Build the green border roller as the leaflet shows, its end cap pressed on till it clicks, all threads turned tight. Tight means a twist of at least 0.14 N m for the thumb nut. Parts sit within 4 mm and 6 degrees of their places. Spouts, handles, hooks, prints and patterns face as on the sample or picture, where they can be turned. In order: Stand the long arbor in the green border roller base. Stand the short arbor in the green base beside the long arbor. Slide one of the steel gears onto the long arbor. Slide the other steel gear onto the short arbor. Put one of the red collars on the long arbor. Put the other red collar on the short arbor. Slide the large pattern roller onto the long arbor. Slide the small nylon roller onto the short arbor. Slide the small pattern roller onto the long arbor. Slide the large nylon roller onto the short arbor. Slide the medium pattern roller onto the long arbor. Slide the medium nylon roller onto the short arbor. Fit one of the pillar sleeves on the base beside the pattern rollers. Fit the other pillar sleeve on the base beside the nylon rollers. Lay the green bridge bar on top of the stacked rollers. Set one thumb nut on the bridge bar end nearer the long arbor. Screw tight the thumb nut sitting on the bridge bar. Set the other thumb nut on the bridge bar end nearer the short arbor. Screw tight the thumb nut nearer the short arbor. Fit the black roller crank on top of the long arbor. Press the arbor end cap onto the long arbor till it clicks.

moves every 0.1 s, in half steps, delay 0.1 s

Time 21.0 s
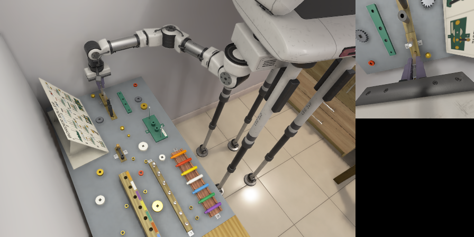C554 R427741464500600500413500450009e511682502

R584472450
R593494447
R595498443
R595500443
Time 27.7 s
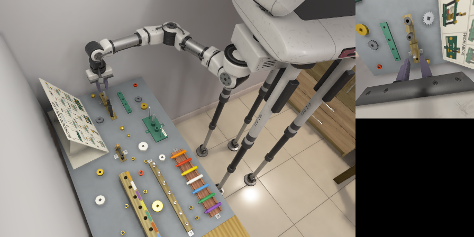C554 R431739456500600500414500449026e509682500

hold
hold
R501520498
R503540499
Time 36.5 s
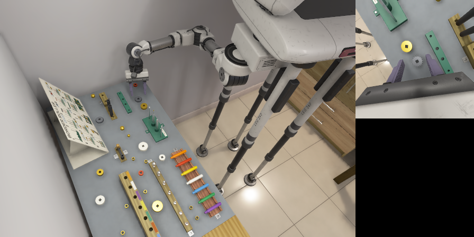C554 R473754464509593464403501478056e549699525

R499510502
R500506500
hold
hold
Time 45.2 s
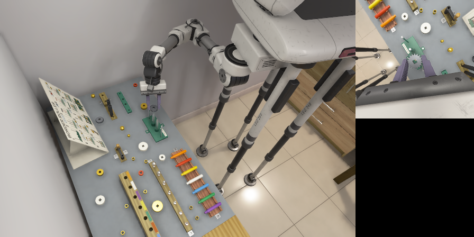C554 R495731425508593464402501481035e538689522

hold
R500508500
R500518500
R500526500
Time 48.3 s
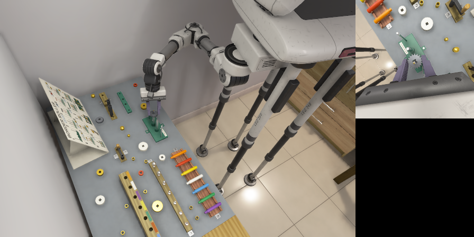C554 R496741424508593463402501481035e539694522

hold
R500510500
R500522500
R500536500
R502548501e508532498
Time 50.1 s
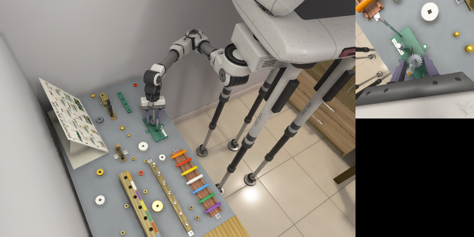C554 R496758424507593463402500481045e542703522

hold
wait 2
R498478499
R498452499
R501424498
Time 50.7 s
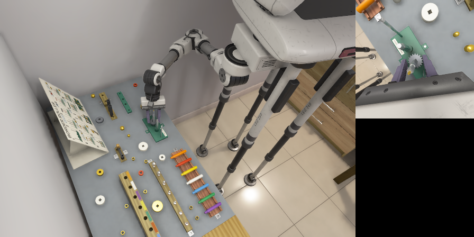C554 R495756424507593463402500481040e541702522

R500406500
R487398502503496499500
R470408503507494500508
R438444502514490504500
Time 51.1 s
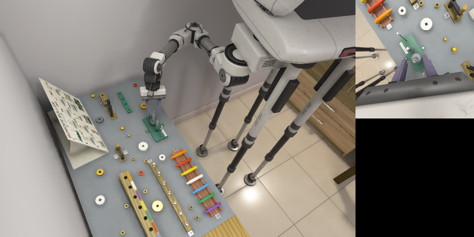C554 R494734425508593465402501479040e536688521

R408482505522484506500
R393506507526482507500
R393516507525482508500
R393520507524482510500
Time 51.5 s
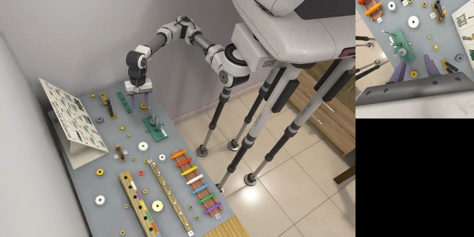C554 R474731426507598481405501468048e519679510

R390520508526482511500
R389520510528482512500
R390520508525482513500
R390522508524482515500e450498432
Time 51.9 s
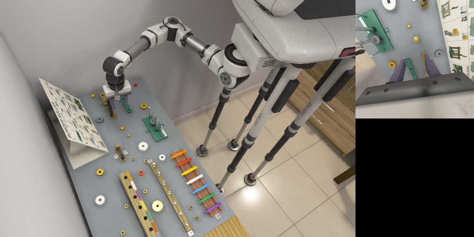C554 R453735427502600498410501457048e509675499

R394530508524482515500
R414554507519486511500
R438574507513490510500
R466574505508494507500
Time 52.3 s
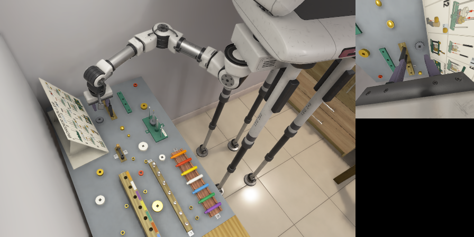C554 R432742428493599514416501447048e499676485

R489560503
R499542502501500503500
R500526500
R500512500
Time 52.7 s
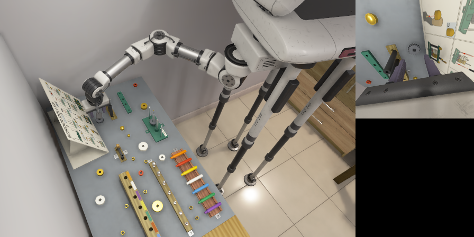C554 R427754429489598517417501444048e497682482

R500506500
hold
hold
hold
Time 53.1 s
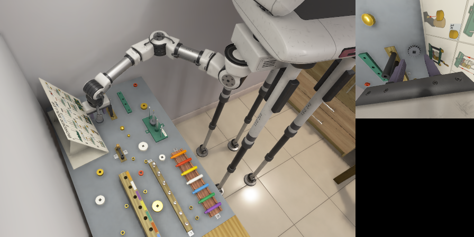C554 R427756429489598517417500444048e497683482

R500518500
R501534498
R501540498
R500536500
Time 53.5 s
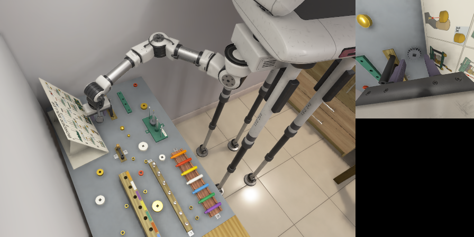C554 R427761428489598517417500444048e497685482

R500526500
R499514497500500500460
R500508500500500500460
R500504500500500500460
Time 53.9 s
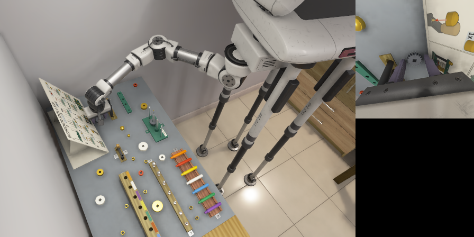C554 R427766428489598517417500445046e496688481

R500502500500500500461
R500502500
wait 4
R500480500
R500456500
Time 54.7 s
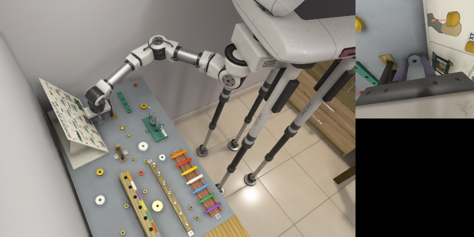C554 R427766428489598517417500445036e496688481

R500426500
R505406499
R525404497500498500500
R549416492500494500500e519458530
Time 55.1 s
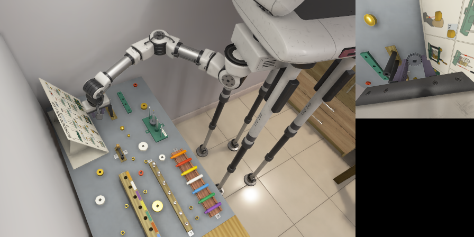C554 R428752428489598517417500444036e497680482

R573442488500490500500e524472538
R590464487501488498500
R600476486501488498500
R603478485498490499500
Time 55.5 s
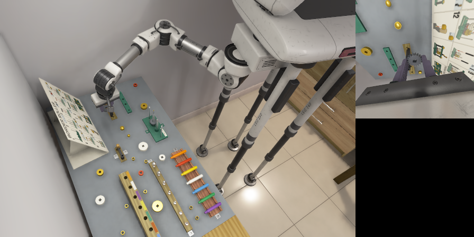C554 R442738426487598516421500439036e502673490

R603480485498490499500
R601480484501488498500
R602480482501488498500
R602480482498488499500
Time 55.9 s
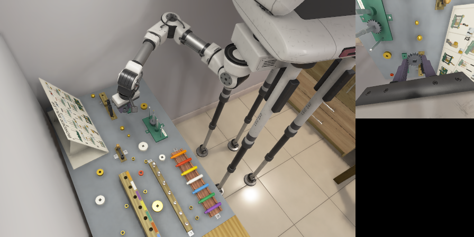C554 R465733423486598515426500432036e508668497

R601480484498488499500
R602484482499488497500e511490509
R596500484501488498500e502502504
R585520486501490498500
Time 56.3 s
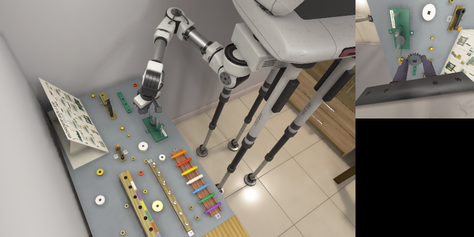C554 R487729420485598513433500426036e512665501

R556536489498494499500
R526542495
R508532498
R501518498
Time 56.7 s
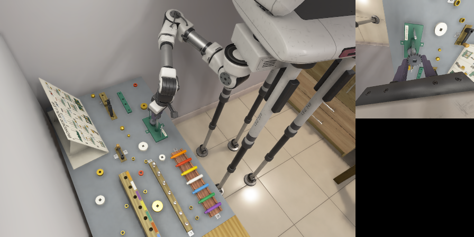C554 R499736418484598512437500423036e511668500

R500510500
R500506500
hold
hold
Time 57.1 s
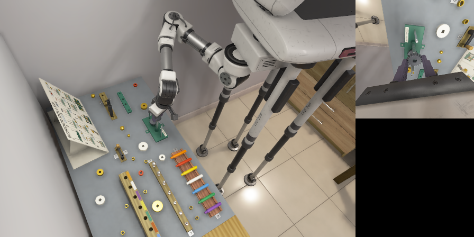C554 R500739418485598512437500423036e510669500

hold
R500506500
R500512500
R503514499500498500500
R503512499
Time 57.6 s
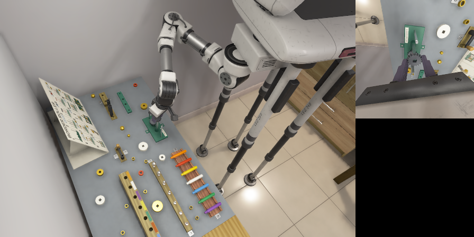C554 R500740418485598512437500422036e510670500

R500516500
R500524500
R500534500
R500544500
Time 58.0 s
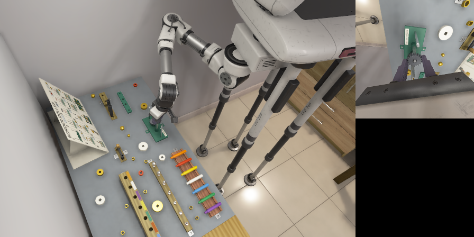C554 R500745417484598512437500422036e509673500

R500554500
R500558500
R500544500
R500524500
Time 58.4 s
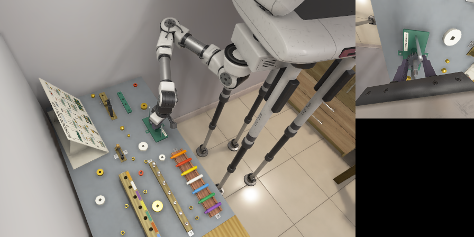C554 R500755417485598512437500422036e508677499

R500508500
hold
hold
R500502500502500501510
R500500500502500501506
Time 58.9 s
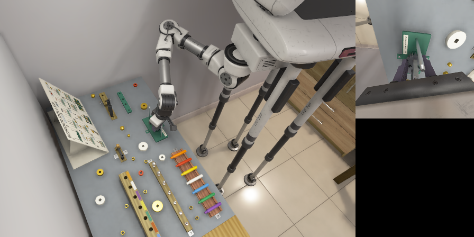C554 R500758417484598512437500422036e507679498

hold
hold
hold
hold
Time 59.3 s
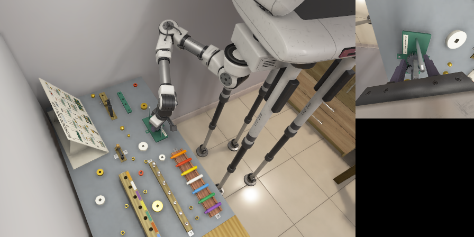C554 R500758417484598513437500422042e507679498

hold
hold
R500478500
R500454500e506478509
R500428500e510468511
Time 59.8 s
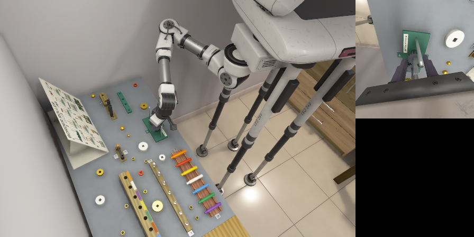C554 R500755417484598513437500422042e507678498

R499412495499502497497
R493422470494510491500
R487446441486516485500
R484482422484520481500
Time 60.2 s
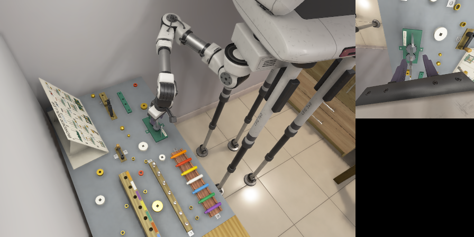C554 R499739413489599510434500425039e508671498

R481510416481522481500
R480524413478522482500
R480524413478522482500
R480524413477522484500
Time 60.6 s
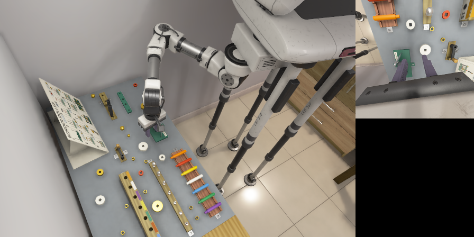C554 R495740395504600496423500437039e501677488

R480524413476524485500
R478524412476524485500
R478524412475522487500
R477524414474522489500
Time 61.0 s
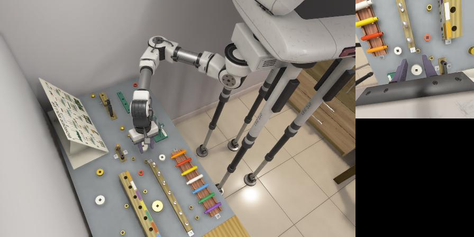C554 R490746375513597478413501451039e496688479

R479526419476522490500
R483532443481516493500
R489534468488508497500e503540490
R495528485e503528495
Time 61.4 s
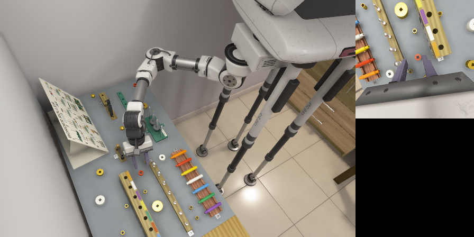C554 R486753360516591461407501464039e495701472

R500518496
R500510500
hold
hold
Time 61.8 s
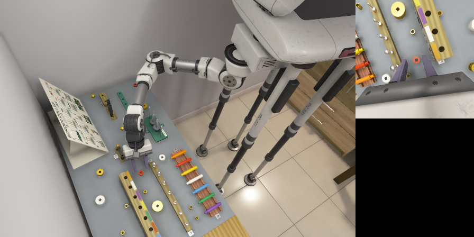C554 R486756359516590460407500464039e495703472

R500500500
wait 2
R500518500
R498536499
R498540499
R500534500
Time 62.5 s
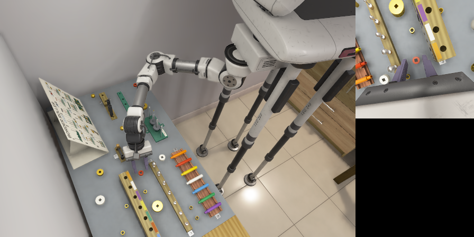C554 R486759359516590460407500464039e495704471

R500524500
R500516500500500500461
R500508500
R500504500
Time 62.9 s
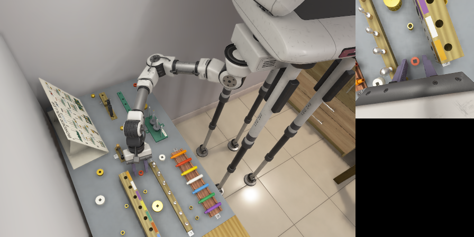C554 R486765359516590460407500464039e496707471

hold
hold
hold
hold
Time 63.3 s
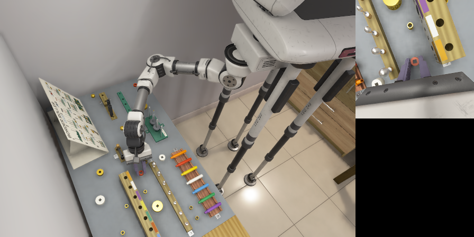C554 R486766359516590460407500464021e496707471

hold
R501478503
R500456507
R503434525
R508426549500496500500
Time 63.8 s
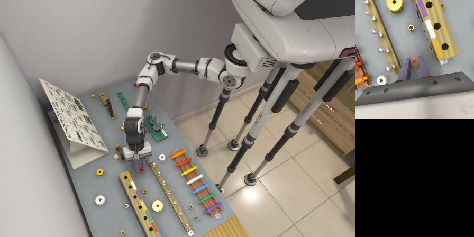C554 R486759361516590460407500464021e496705472

R511434574501494498500
R513450590499492497500e538488579
R516460596499492497500
R515462598500492500500
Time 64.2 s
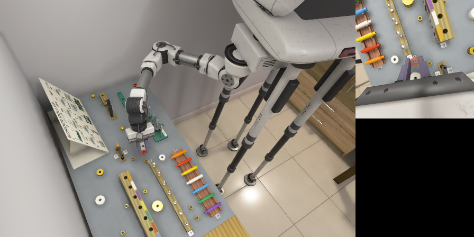C554 R489746377517590460408500460021e501699486

R514462600502492501500
R516462601501492498500
R517464599501492498500
R515464598501492498500
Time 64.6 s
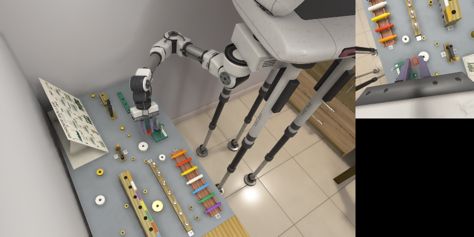C554 R492737399519590462411500455021e513696503

R515464598501492498500
R513464594501492498500
R511476574500494500500
R508492552500496500500
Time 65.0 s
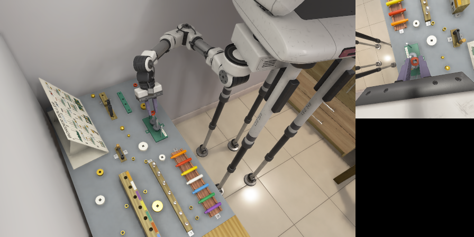C554 R495729421521590463414500450021e531692518

R502504527
R499512509
R500512500
hold
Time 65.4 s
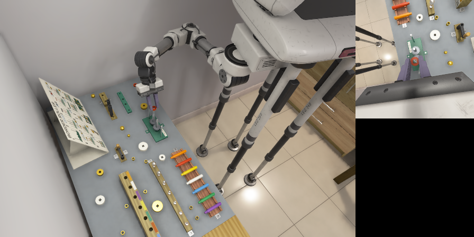C554 R496731424522590463414500449021e534694519

R500502500
hold
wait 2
R500510500
R498520499
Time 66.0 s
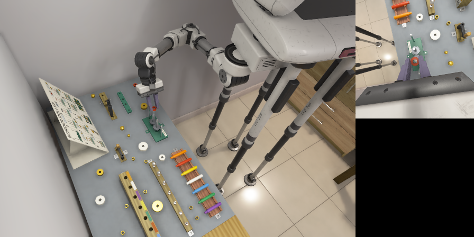C554 R496732424522590463414500449021e534694519

R498528499
R500528500
R502524501
R499516502
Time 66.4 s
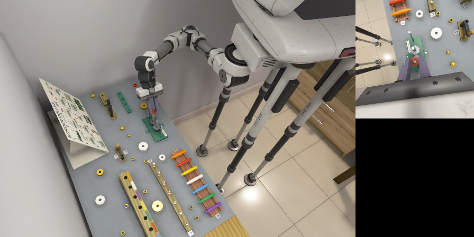C554 R496738424522590463414500449021e535697519

R500510500
R500506500
hold
hold
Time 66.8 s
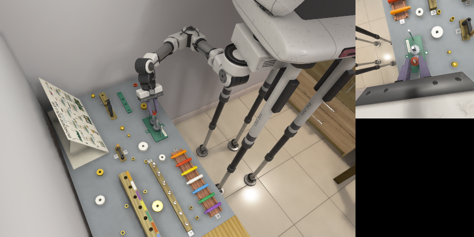C554 R496739424522590463414500449021e535698519

hold
R498502499
hold
R500506500
R500508500
R500510500
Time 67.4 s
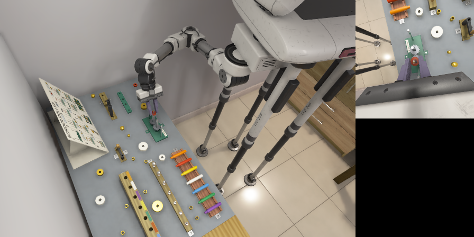C554 R496740424522590463414500449021e535698519

R500510500
hold
hold
hold
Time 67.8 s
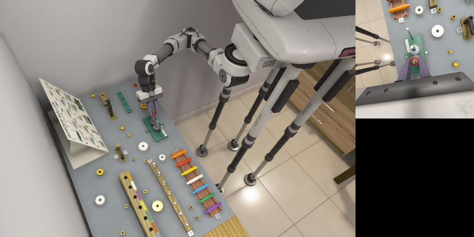C554 R496742424522590463414500449021e535699519

R500508500
R500520500
R500532500
R500542500
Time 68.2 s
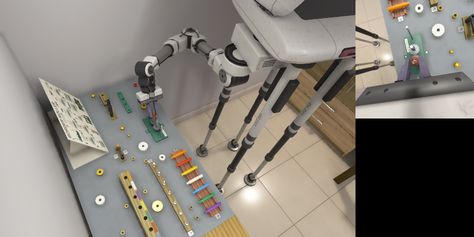C554 R496746424522590463414500449021e536701519

R500546500e508528498
R500544500e508526498
R500534500e505516499
R500520500e503510499
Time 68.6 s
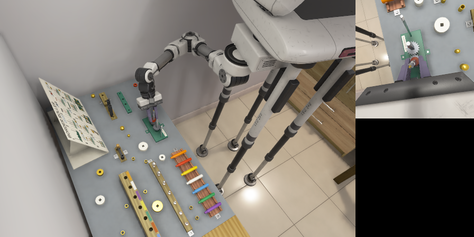C554 R496754424522590463414500449021e537705519

hold
R500502500
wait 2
R500500500500500500510
R500500500500500500505
hold
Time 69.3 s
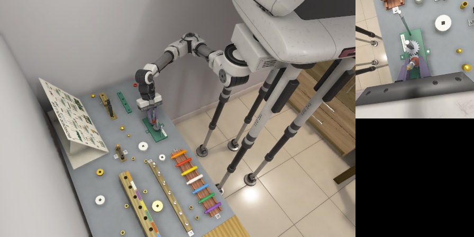C554 R496756424522590463414500449021e537706518

hold
hold
hold
hold
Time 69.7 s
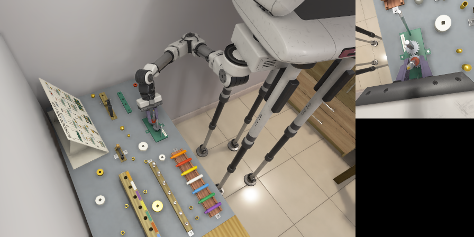C554 R496756424522590463414500449026e537706518

hold
R500478500
R500452500
R499426502
R498412508503500499513
